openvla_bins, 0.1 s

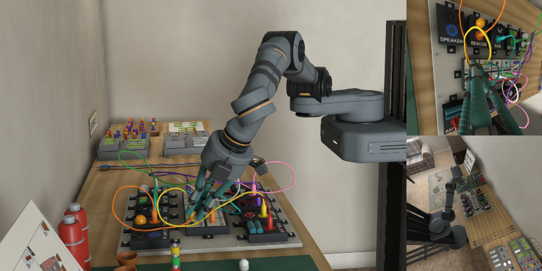R -17 170 1347, -40 77 50, -70 -61 38, 15. Camera 515, -3 -98 -21

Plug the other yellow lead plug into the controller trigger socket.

128 128 128 129 128 129 0
